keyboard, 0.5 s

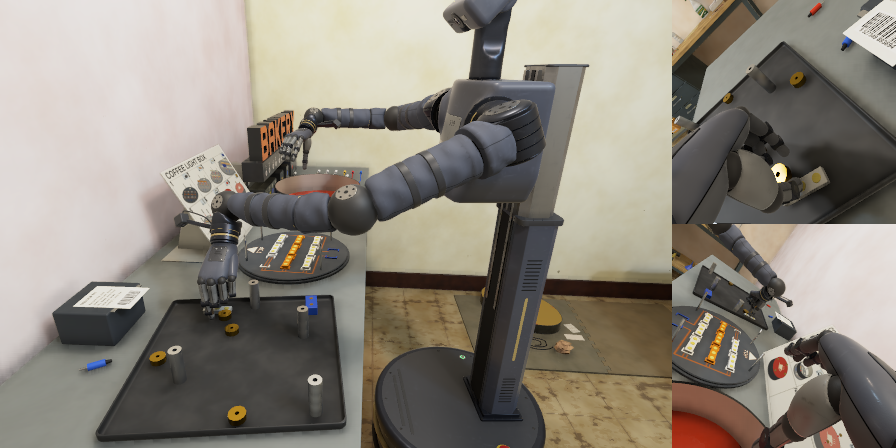R -129 296 1309, -15 90 -41, -30 -44 -85, 96, tips 15 -12 123, 21 106 124, 4 106 125, -13 107 122, -28 104 102. L -259 474 701, -1 100 -6, 2 6 100, 16, tips 15 -25 124, 15 -68 125, 7 -43 74, -10 -41 66, -21 -39 59. Base. Camera 504, 0 37 93, 100 0 0

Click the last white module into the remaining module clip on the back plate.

L> r18 w21 i3 x1 thumb 0 1 0
